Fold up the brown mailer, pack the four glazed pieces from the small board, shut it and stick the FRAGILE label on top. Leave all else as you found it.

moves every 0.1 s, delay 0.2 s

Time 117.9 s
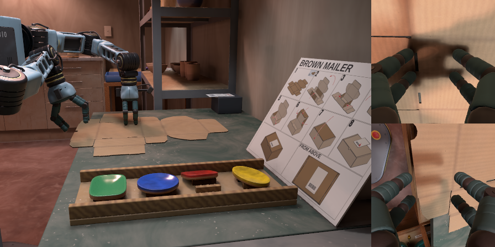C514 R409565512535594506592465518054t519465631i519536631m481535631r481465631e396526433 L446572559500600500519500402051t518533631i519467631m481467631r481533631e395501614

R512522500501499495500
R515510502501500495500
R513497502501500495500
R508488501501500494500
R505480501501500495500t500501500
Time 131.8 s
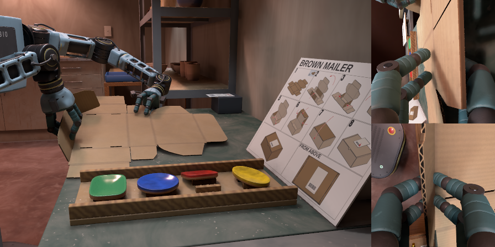C514 R418562472516595526597480515000t518493630i519505630m481505630r481493630e375525391 L461560529474534410497593536007t519512631i519489631m481492631r481511631e410508602

Lt500499500i500503499m500502499r500498499
Lt500489495i500517491m500520489r500481490
Lt500478486i500532476m500535474r500465476
Lt500471479i500540464m500543461r500457463
Lt500472480i500539465m500542462r500458464
Lt500473481i500538466m500541463
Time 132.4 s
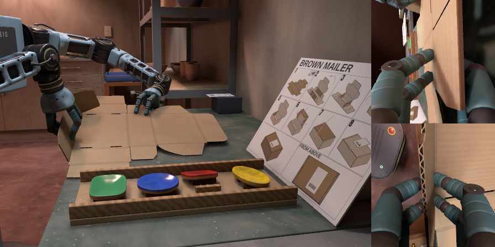C514 R418562472516595526597480515000t518493630i519505630m481505630r481493630e375525391 L461560528474534410497593536000t519508630i519495630m481495631r481508631e410508602

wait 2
R499502500499500500500 L499502501499501497500
R499504501497500499500 L499506501498501493500
R499506502494500499500 L498510501497502487500
R499508503492500498500 L498512501496503482500
R499509504491500498500 L497513501495504478500
R499510504490500498500 L497513501495504474500
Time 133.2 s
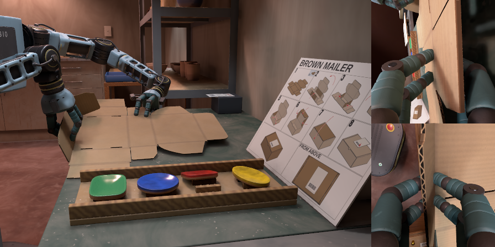C514 R418563473517596523597479515000t518493630i519505630m481505630r481493630e376525392 L461562529476534409505594534000t518508629i519496630m481496630r481508631e410509603

R499510505490500498500 L496513501495504472500
R499509506491501498500 L496512501495505470500
R499508508492503498500 L497508500495507468500
R499506509493505499500 L498505499496510466500
R499504511495507502500 L500499497498512464500t500474482m500539465r500457463
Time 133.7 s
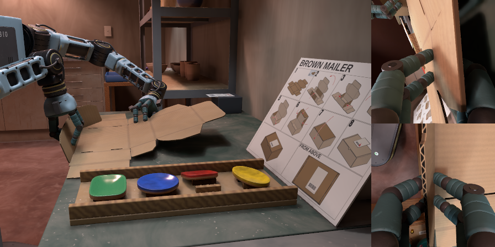C514 R418567475520598509596479518000t518493630i519505630m481505630r481493630e381526398 L460567529483534408538589526000t519507629i519495630m481497630r481509631e407511604

R501501513497508506500 L502495496499514462500
R502500515498510509500 L504491495500517460500
R503500517499512510500 L504489495501519460500
R502500518500513511500 L503489496501520460500e503494499
R503501519500513511500e513501525 L503491496500520460500e503494499
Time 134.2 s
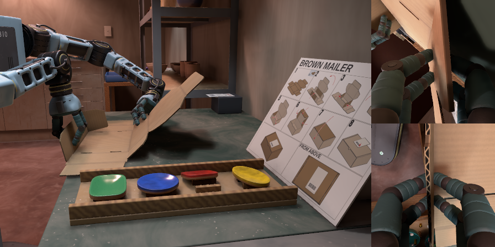C514 R418569479514599501599486509000t518493630i519505630m481505630r481493630e387527406 L462566529486539409578561514000t519507629i519495630m481497630r481509631e406511606

R503501519501513510500t499526483i501459463m501459463r501539465e513495522 L503493497499519462500
R503501519501513509500e513490520 L504495497499517465500
R502501518501513507500e510492516 L504497498499515471500
R502501515501511506500 L504498498499512477500
R501502510501508504500 L503499498500509485500
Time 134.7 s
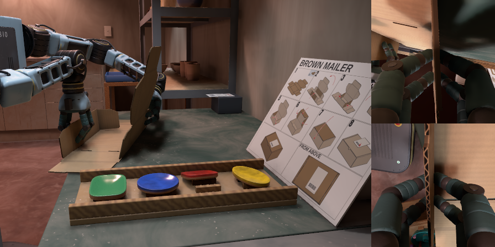C514 R419569486501600500600499492000t518493630i519505630m481505630r481493630e392526415 L464563528487545412599515493000t519507629i519495630m481497630r481509631e406509606

R500504506
R500506503
R499508501
R499509501
Rt501528481i500460464r500538467
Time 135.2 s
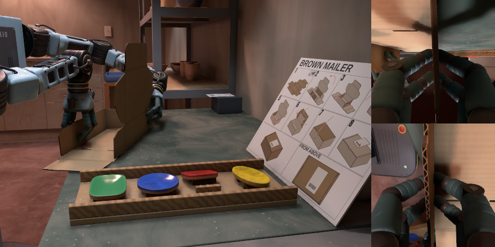C514 R420569489497600500599503483000t517493630i519505630m481505630r481493630e394525419 L465563528486546412599498484000t519507629i519495630m481497630r481508631e407510605

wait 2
L499502502504507500500t500486493i500523486m500523486r500475485
L498503504505514500500t500501500i500501500m500501500r500501500
L498504506507519499500t500502500i500498500m500498500r500502500
L499505507508521499500t500504500i500496499m500496500r500503500
L499506508508522499500t500510500i500487499m500484499r500508499
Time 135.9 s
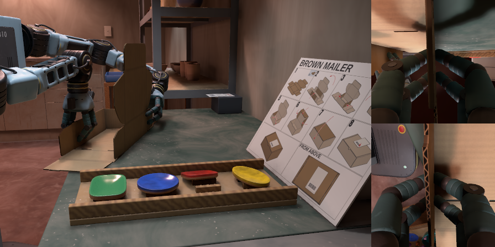C514 R420569489497600500599503483000t518493630i519505630m481505630r481494629e394525419 L465563528482547414598498478000t519508630i519494631m481496631r481510631e409510603

L499505508508522500500t500526500i500474499m500473500r500521498
L498504507507522500500t500523501i500477501r500522498
L498504506507521500500t500512500m500484500r500517497
L498503504505516500500t500502500r500509498
Li500498500r500502499
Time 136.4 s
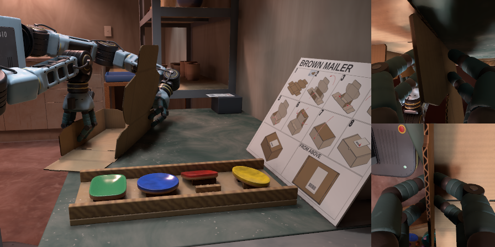C514 R420569489497600500599503484000t518493630i519505630m481505630r481494630e394525419 L464566531459555427588500452042t519531631i519473631m481474631r481533631e417511594

Lr500497500
Lr500493501
L499500500r500491501
Lr500489501
Lr500487501
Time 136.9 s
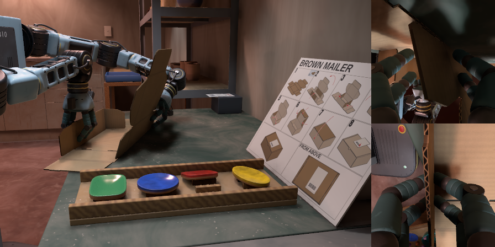C514 R420569489497600500599503484000t518493630i519505630m481505630r481494630e394525419 L463566533450558435580503440050t519533630i519467631m481467631r481544629e421511588

Lr500486501
Lr500486501
Lr500487500
Lr500488500
Lr500489500
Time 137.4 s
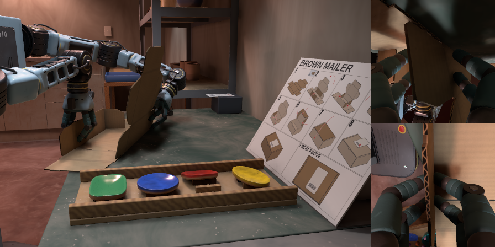C514 R420569489497600500599503484000t518493630i519505630m481505630r481494629e394525419 L463566533450558436580503440050t519533630i519467631m481467631r481537631e421511588

hold
Lr500490499
hold
Lt500504500i500496500m500496500r500495499
L491502504t500515500i500484500m500484500r500509500
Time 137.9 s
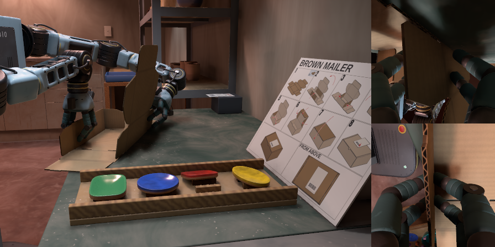C514 R420569489497600500599503484000t518493630i519505630m481505630r481494629e394525419 L463566533450558436580503440050t519533630i519467631m481467631r481533632e421511588

L482503509500500501500t500527501i500473500m500473500r500525501
L474505513500499502500t500533497i500465496m500465496r500541495
L470505514t500537488i500461488m500461488r500551480
L469506515500499502500t500533483i500462481m500462481r500550464
L469506515500500502500t500524485r500535466
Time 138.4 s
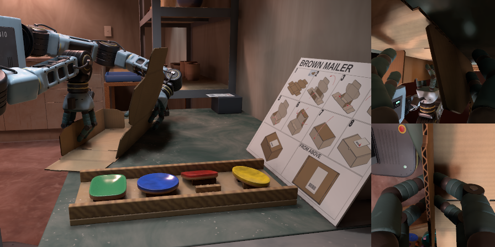C514 R420569489497600500599503484000t518493630i519505630m481505630r481494629e394525419 L458567535450557435580503441111t519565630i519438630m481438630r481566630e418511593

L476505513m500486490r500519476
L485504508
L493502503500500501500r500509486
Lr500509488
Lr500508489
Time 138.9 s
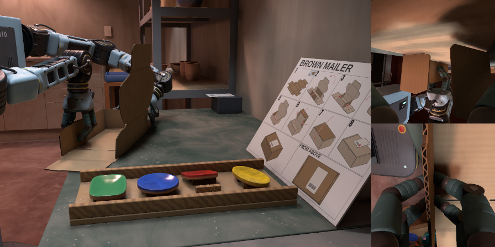C514 R420569489497600500599503484000t518493630i519505630m481505630r481494629e394525419 L449569540449556435581505441112t519595613i519407614m481407614r481600607e411510601

Lr500507490
Lr500506492
Lr500506493
Li500503503r500498502
Li500513510
Li500517513
Li500517511
Li500518510
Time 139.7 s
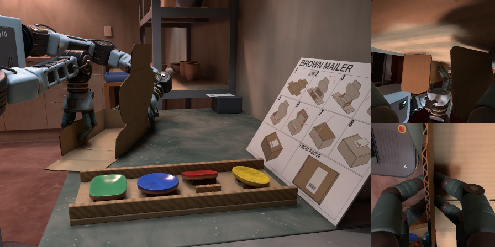C514 R420569489497600500599503484000t518493630i519505630m481505630r481494629e394525419 L449569540449556435581505441112t519595613i519410617m481407614r481597610e411510601

Li500514507
Li500512505
Li500508502
Li500506501
Li500506501
